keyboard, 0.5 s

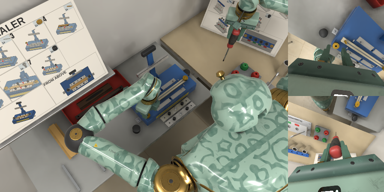R 366 810 731, 0 100 0, -95 0 30, 29. L 20 995 482, 0 100 0, 50 0 87, 35. Base. Camera 1096, 1 87 49, 100 -1 0

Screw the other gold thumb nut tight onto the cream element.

R> x28 L> f25 s1
